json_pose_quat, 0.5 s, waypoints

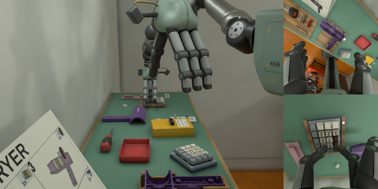R 236 -664 52, 1 0 -100, 52 86 0, 13, tips 0 -16 145, 23 99 133, 0 15 147, -23 100 131. L 607 65 303, 0 0 -100, 0 -100 0, 126, tips 0 76 145, 23 -74 147, 0 -74 147, -23 -74 147. Base. Camera 921 519 407, -46 -85 -25, -88 48 -2
{"right": {"position": [0.236, -0.664, 0.052], "rotation": [0.004, 0.268, 0.963, 0.001], "gripper": 0.013, "thumb": [0.000, -0.016, 0.145], "index": [0.023, 0.099, 0.133], "middle": [0.000, 0.015, 0.147], "ring": [-0.023, 0.100, 0.131]}, "left": {"position": [0.607, 0.065, 0.303], "rotation": [0.001, -1.000, 0.000, 0.001], "gripper": 0.126, "thumb": [0.000, 0.076, 0.145], "index": [0.023, -0.074, 0.147], "middle": [0.000, -0.074, 0.147], "ring": [-0.023, -0.074, 0.147]}, "base": [0.000, 0.000, 0.000]}

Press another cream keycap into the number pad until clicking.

{"right": {"position": [0.237, -0.663, 0.050], "gripper": 0.000, "thumb": [0.000, -0.007, 0.145], "index": [0.023, 0.103, 0.128], "middle": [0.000, 0.006, 0.147], "ring": [-0.023, 0.103, 0.129]}, "left": {"position": [0.607, 0.066, 0.303]}}
